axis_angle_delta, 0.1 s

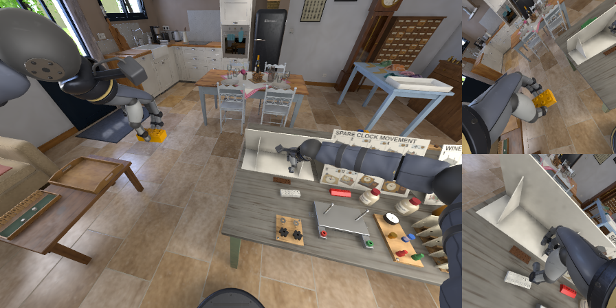R 635 -277 165, -1 0 -100, 99 -15 -1, 27, tips 16 18 106, 16 76 107, 6 44 75, -10 40 67, -21 39 60. L 462 205 482, 1 0 -100, -99 14 -1, 25, tips 15 -26 124, 24 -67 125, 6 -66 125, -10 -43 56, -22 -41 51. Base. Head 0 43. Camera 133 0 711, 73 0 -68, 0 -100 0

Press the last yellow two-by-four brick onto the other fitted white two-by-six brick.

right position: 2.1 -0.9 -5.8; rotation: 0.02 -0.17 -0.99 3.0; gripper: 2.7; thumb: 0.0 0.0 0.0; index: 0.0 0.0 0.0; middle: 0.0 0.0 0.0; ring: 0.0 0.0 0.0; little: 0.0 0.0 0.0
left position: 0.0 0.0 0.0; gripper: 1.0; thumb: 0.4 -3.4 -1.4; index: -0.2 1.7 -0.5; middle: -0.1 1.8 -0.8; ring: 0.0 0.0 0.0; little: 0.1 0.1 0.0
base: 0.0 0.0 0.0
head: 0.1 0.0
